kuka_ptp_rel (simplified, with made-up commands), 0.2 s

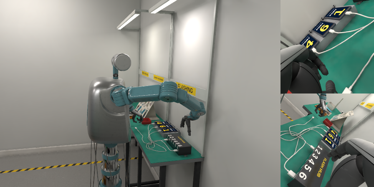R joints -65 136 41 81 165 -53 -95, 488 -231 211, 0 12 -99, 1 99 12, 96, tips 15 -12 123, 21 106 124, 4 106 125. L joints -26 22 30 125 -131 69 159, 300 382 56, 1 -6 -100, -98 20 -2, 6, tips 18 -32 107, 18 -63 107, 6 -43 74. Torso joints 404. Base. Camera -133 -1401 706, 24 95 -19, 97 -24 2

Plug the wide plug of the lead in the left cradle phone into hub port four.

R: PTP_REL {A1 -0.05, A2 0.02, A3 0.01, A4 0.00, A5 0.00, A6 0.05, A7 -0.01}
L: PTP_REL {A1 1.36, A2 -8.25, A3 1.73, A4 3.44, A5 -9.35, A6 2.74, A7 3.10}
L: GRIP(6.7)
